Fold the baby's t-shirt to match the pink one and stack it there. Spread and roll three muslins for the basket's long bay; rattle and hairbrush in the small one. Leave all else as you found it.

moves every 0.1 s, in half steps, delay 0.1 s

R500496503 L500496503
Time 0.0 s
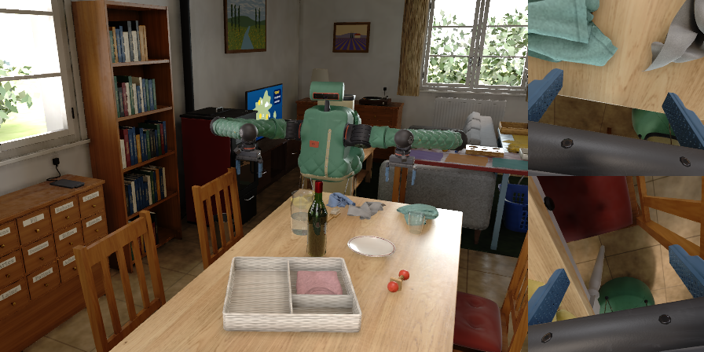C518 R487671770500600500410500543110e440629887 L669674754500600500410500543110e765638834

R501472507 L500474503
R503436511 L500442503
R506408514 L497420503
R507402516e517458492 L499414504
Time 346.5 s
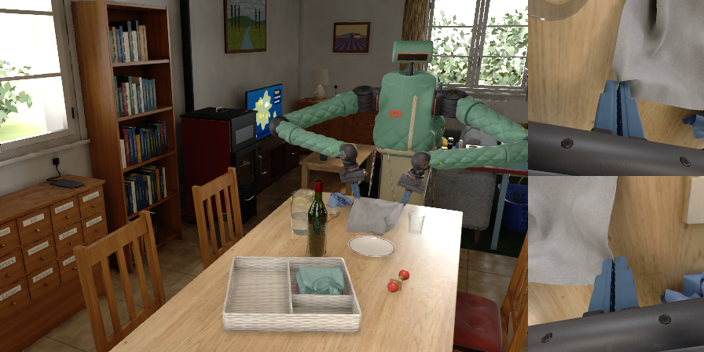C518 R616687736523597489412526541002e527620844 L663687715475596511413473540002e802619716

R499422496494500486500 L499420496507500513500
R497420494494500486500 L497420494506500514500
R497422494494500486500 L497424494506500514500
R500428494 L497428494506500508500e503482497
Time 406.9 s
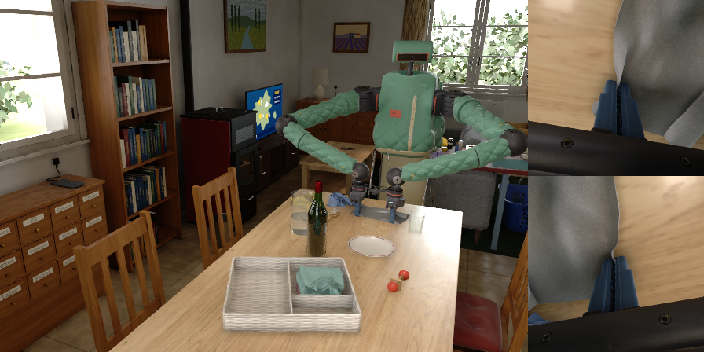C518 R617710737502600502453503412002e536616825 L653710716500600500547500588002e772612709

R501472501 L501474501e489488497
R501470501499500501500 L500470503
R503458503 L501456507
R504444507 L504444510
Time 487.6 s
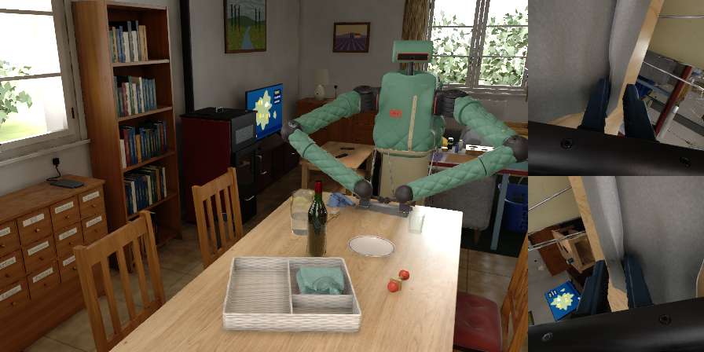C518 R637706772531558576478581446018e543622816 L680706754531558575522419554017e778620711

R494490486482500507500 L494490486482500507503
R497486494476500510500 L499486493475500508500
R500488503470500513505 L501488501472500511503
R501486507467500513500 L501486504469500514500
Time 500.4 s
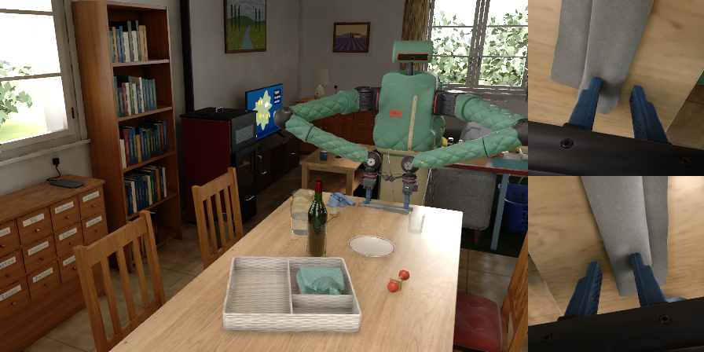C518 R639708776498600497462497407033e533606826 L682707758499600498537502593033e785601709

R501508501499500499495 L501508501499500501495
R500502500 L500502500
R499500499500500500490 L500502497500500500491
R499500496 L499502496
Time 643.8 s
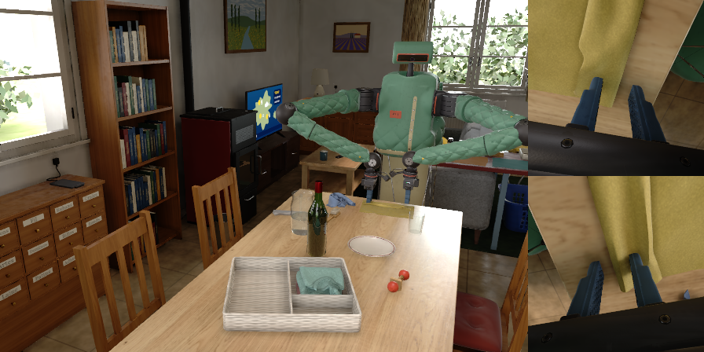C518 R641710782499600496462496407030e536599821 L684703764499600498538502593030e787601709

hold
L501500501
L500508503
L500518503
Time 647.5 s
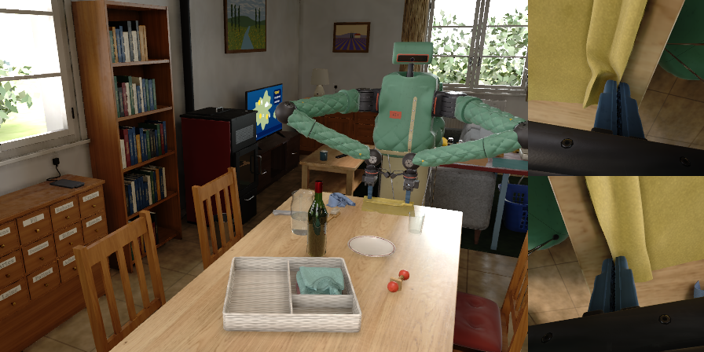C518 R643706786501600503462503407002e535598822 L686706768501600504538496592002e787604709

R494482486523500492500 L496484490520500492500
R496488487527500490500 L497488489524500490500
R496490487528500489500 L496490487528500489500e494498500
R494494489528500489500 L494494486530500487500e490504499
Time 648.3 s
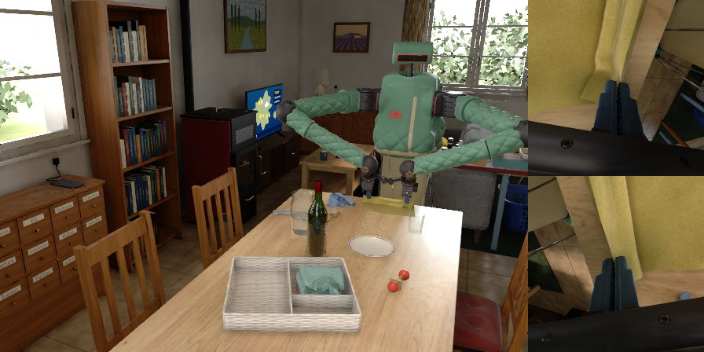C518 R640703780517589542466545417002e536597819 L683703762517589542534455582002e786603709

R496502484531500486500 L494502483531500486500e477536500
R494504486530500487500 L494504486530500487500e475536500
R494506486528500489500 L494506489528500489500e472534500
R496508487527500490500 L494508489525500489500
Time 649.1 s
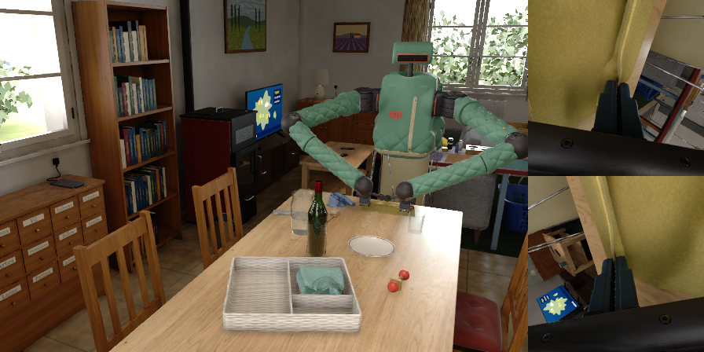C518 R637706773530561574477580444002e543611812 L681706755530561574523421556002e778616710

L499500499
L500498503500500500500
hold
hold
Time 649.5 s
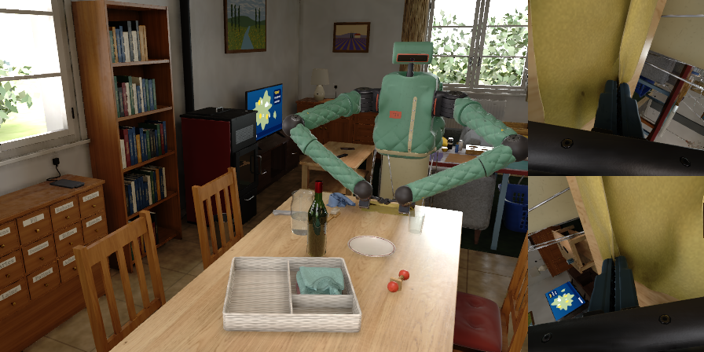C518 R637707772531558576478582447002e544613811 L680707754531557576522418553002e776618710

hold
R499500496 L497498494499500501500
R497500492497500500510 L494498492496500501500
R499496496496500501506 L497498494
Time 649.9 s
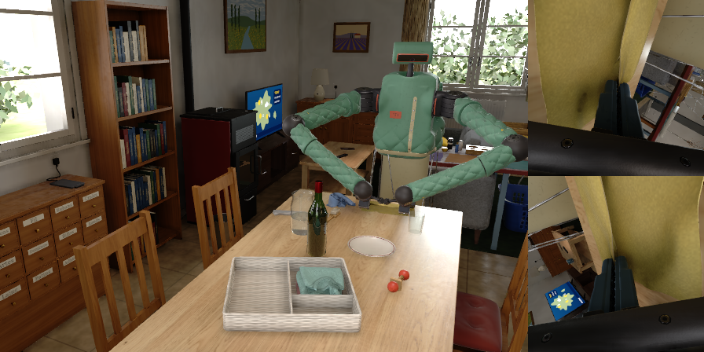C518 R637707771531558576478582447002e544613811 L680707753531558576522419554002e776618710

R500494503499500501506
R501494504e507498490
R500494503500500500512 L500498503
R499492496497500500500
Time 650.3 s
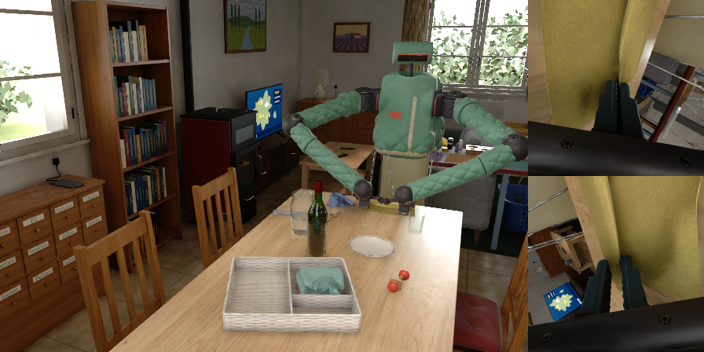C518 R637706771531559575478581446018e544612810 L680707753531559575522419555002e776618710

R496492490494500503504
R494488486487500504500
R494486486482500507503
R497486494475500511500
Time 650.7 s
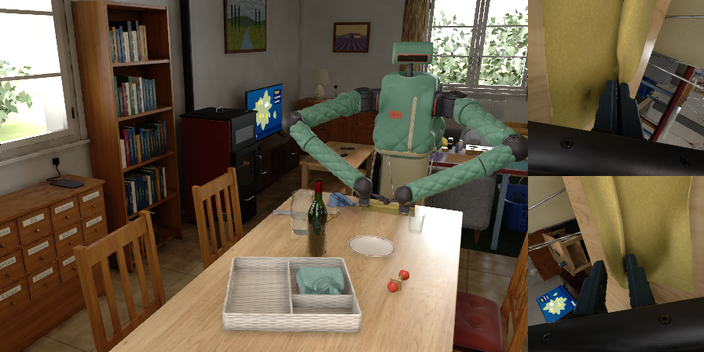C518 R636705768529564571476577441025e544610811 L680707753531559575522419554002e776618710

R500486503470500513500
R500486506467500513500e487466513
R503486506467500513505e489466511
R503486506467500513500e492464508
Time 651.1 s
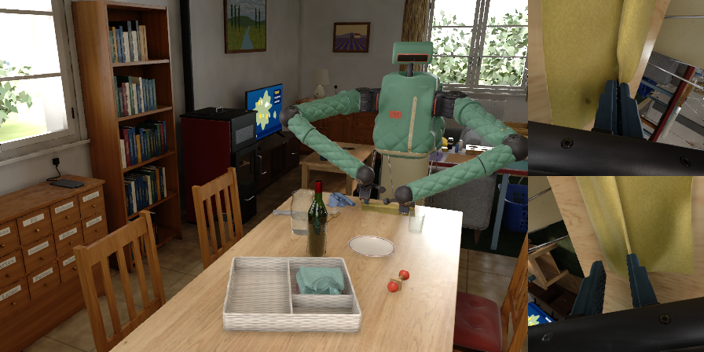C518 R636702768522580555469559426030e540602814 L680707753531559575522419555002e776618710

R503488506469500511500
R504492510469500511500
R507498518469500514500
R508500523470500513500
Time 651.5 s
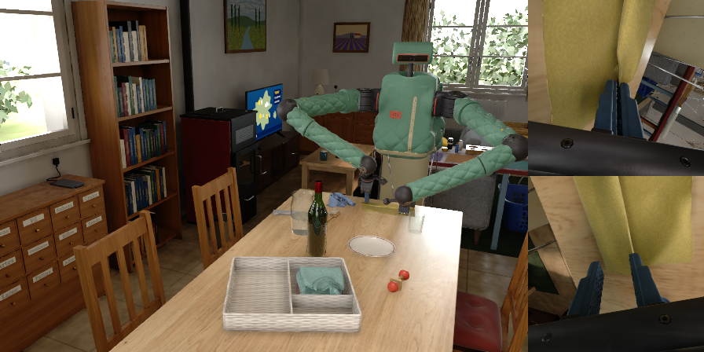C518 R636701769516591537466540415030e538594817 L680707753531559575522419555002e776618710

R508500523470500513500
R507502524470500513500e496484504
R508500523469500511500
R510498521469500511500
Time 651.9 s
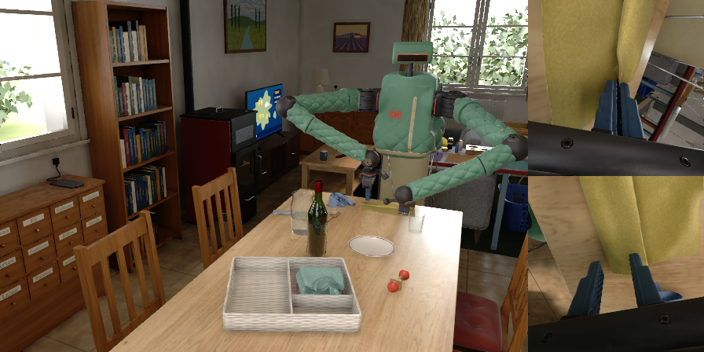C518 R638702774505599513463514408030e536590820 L680707753531559575522419555002e776618710

R510498521472500511500
R506498514483500508500
R503498506494500503500
R501498501
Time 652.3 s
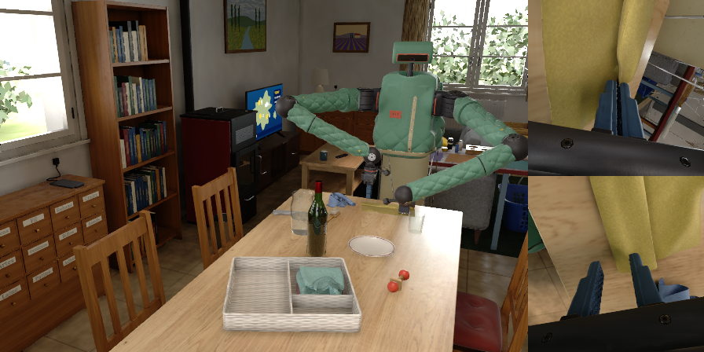C518 R639702777499600497462497408030e536590820 L680707753531559575522419555002e776618710

hold
R501500501500500500503
R500514500
R499530499 L501496501500500500510
R499534499 L501496501500500500506
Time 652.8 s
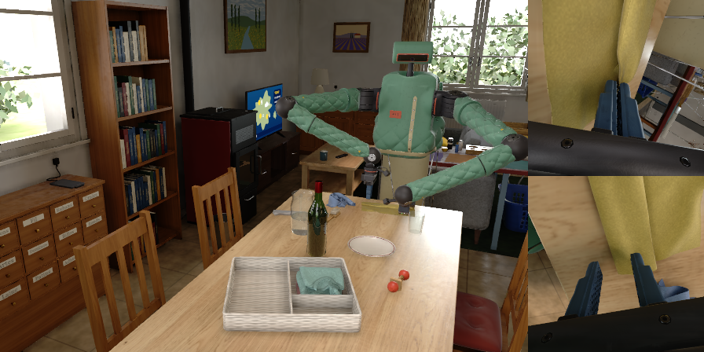C518 R639703777499600497462496408033e536591820 L680707753531559575522419555002e776618710

R501528499 L501496504500500500511
R501518501e506512492 L503494506
R501512501e506506492 L501494504500500500507
L499492496499500501500e489496497
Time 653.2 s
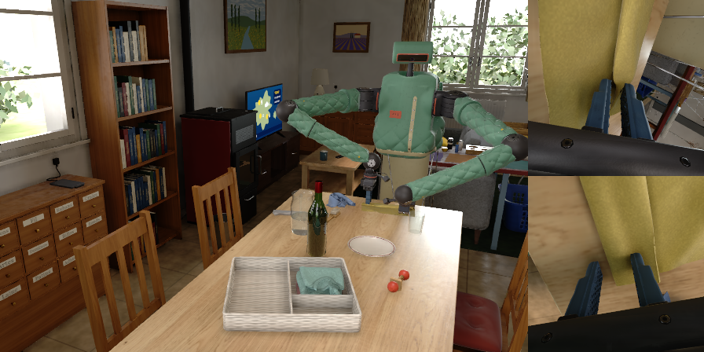C518 R639710777499600497462497408033e537595819 L680707753531559575522419554013e776618710

L496492490494500503504
L493488484487500504500
R500500503 L494488486482500507503
L499486493475500511500
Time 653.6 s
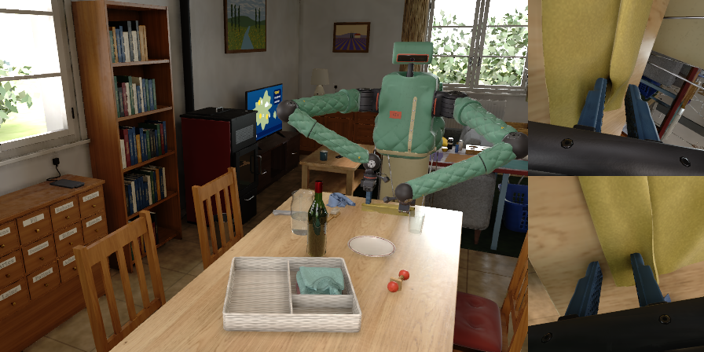C518 R639710777499600497462496408033e537595818 L679706752530561573523421557022e776615709

L501486501470500513500
L503486506467500513500e514464497
L501486504467500513505e511462497
L501486504469500514500
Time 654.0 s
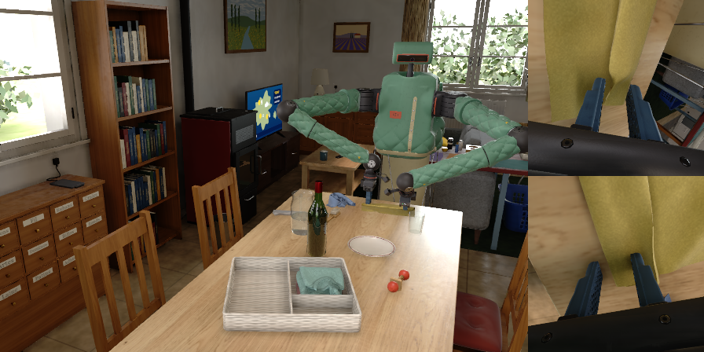C518 R639710777499600497462496408033e537595819 L679703751523578557530438573025e781608709

L501486507469500514500
L504492513469500511500
L507498518469500511500
L508502520470500513500e503482500
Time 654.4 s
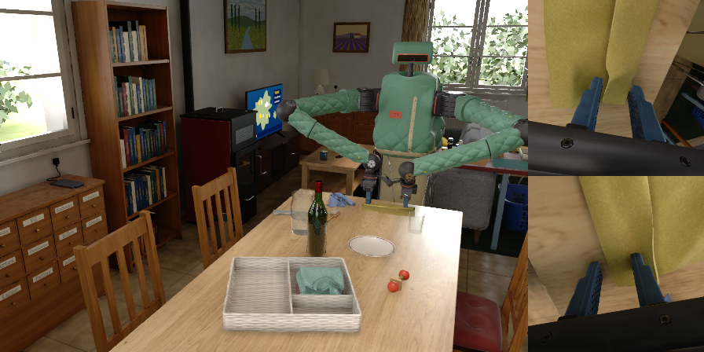C518 R639710777499600497462496408033e537595819 L679701752515592537535460585030e784601709

L508500520470500513503
L508500520469500511500
L508500520469500511500
L508498520470500513500
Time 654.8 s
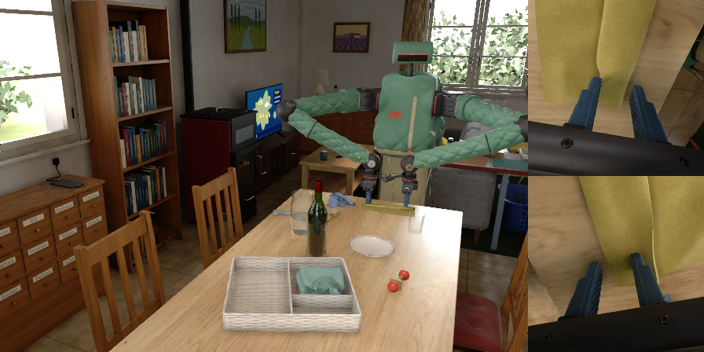C518 R639710777499600497462496408033e537595819 L681702756507599516537483591033e786597709

L508498520472500511500
L506498514482500507500
hold
hold
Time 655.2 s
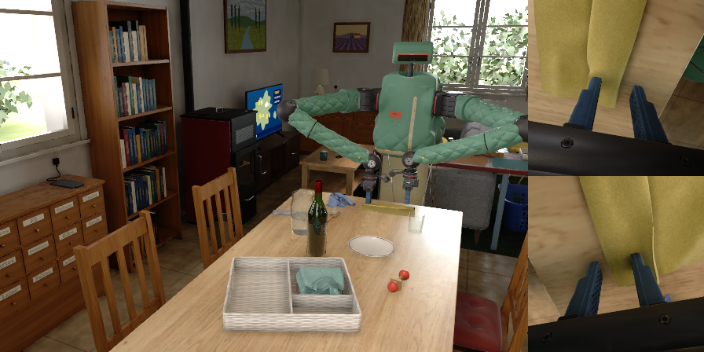C518 R639710777499600497462496408033e537595819 L682702759499600497538503593033e786597709

hold
L500510503
L500524503
L500530503e490518499
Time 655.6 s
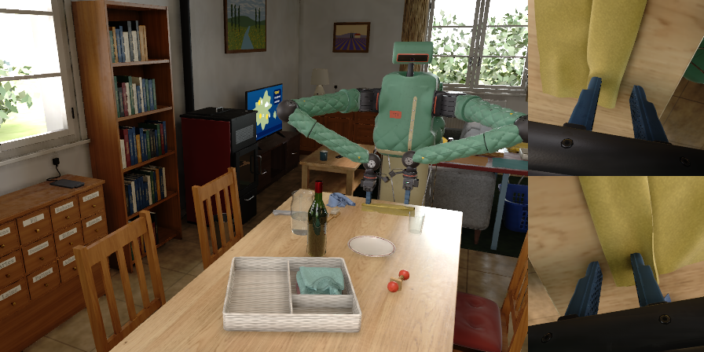C518 R639710777499600497462496408033e537595818 L682702759499600497538504593033e786598709

L501530504e490516499
L500524503
R500500503500500500495 L501516501501500499495
R500500500 L500508500
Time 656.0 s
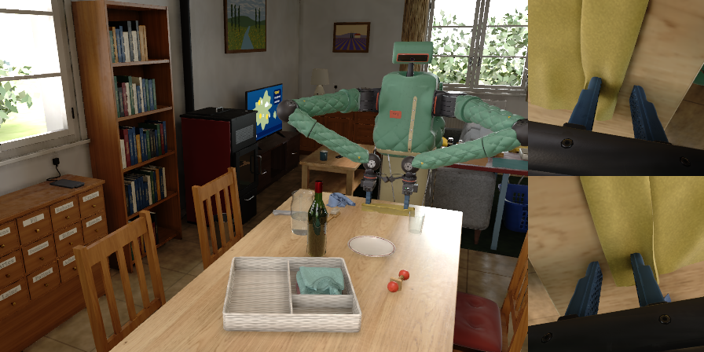C518 R639710777499600497462496408033e537595818 L682709759499600497538503593033e784601709

R499500499500500500491 L500504497500500500491
R497500497
R497500497500500500495 L501502499500500500495
R499500496 L500502497
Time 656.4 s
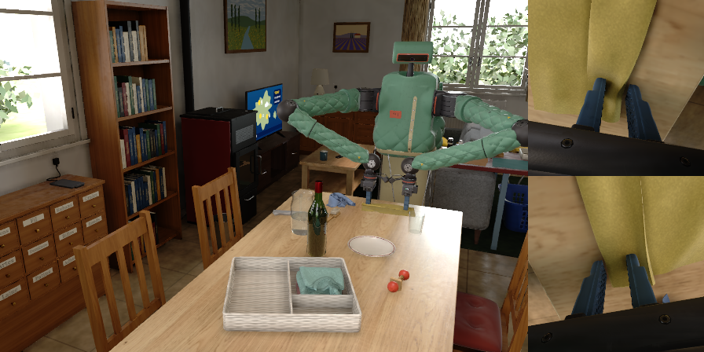C518 R639710776499600496462496407024e537595818 L682710759499600497538503593024e784602709

R499500496500500500495 L500502497501500499495
R499500496 L499502496
R497500497500500500496 L499502496500500500495
R497500497
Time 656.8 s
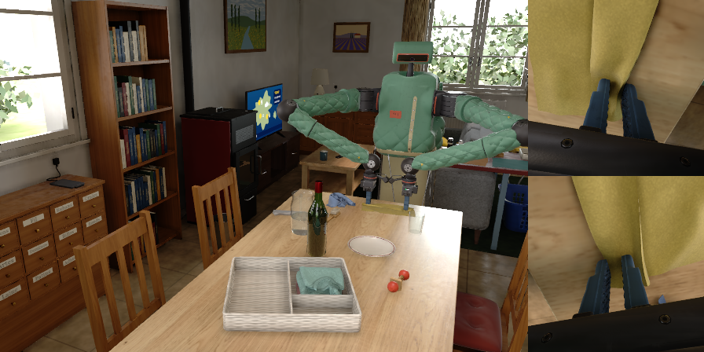C518 R638710775499600496462496407014e537595818 L682710758499600497538503592015e784602709

R497500497500500500497 L500502497500500500495
R497500497 L499502496
R497500497500500500495 L499502496
R499500496 L499502496
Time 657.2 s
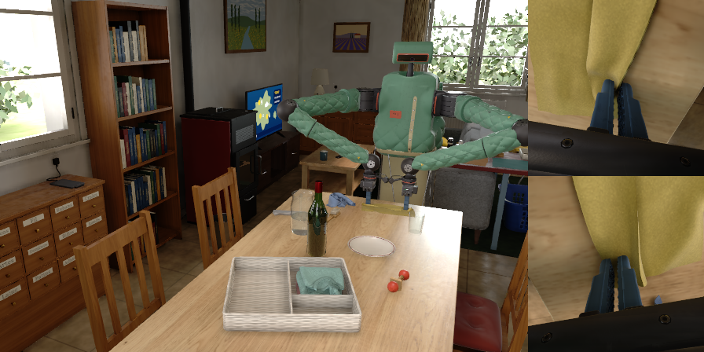C518 R638710774499600496463496407006e537595818 L681710757499600497538503592007e784601709

L499500496
hold
R500498500
R500494503 L503494503
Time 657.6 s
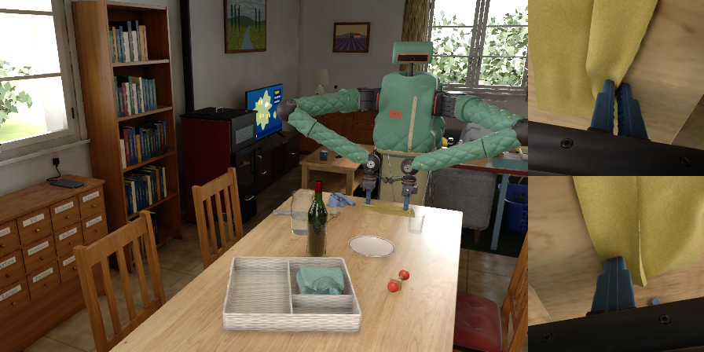C518 R638710773499600497463496407000e537595818 L681710756499600497538503592006e784601709

R501490507 L503490506
L503492506500500500495
hold
R501496501
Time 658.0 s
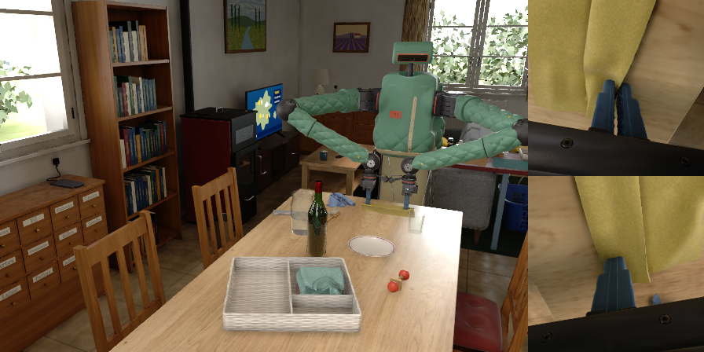C518 R638709774499600496463496407000e537594819 L681709756499600497538503592005e784601709

hold
hold
hold
R503498506500500500511
R504498510500500500522
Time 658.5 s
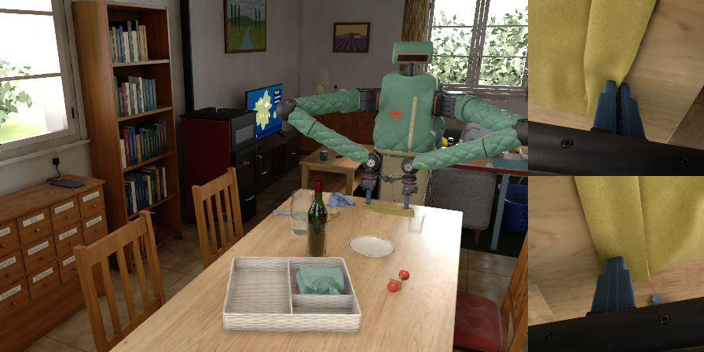C518 R638709774499600496463496407000e537594819 L681709756499600497538503592003e784601709

R503496511
R503496511500500500533
R504496510
R504498510
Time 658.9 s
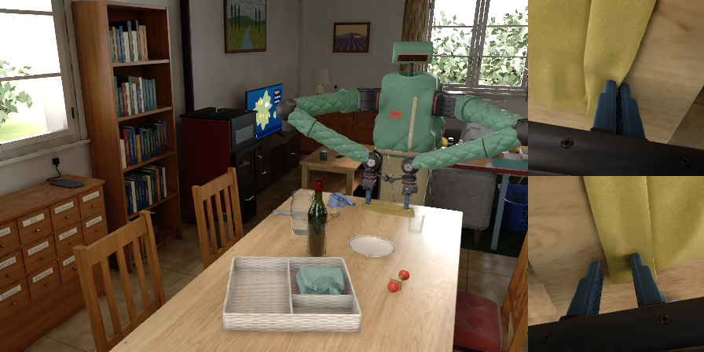C518 R638709776499600496463496407033e536594819 L681709756499600497538503592003e784601709

R504502507
R501508504
R500510503
R500508503500500500496
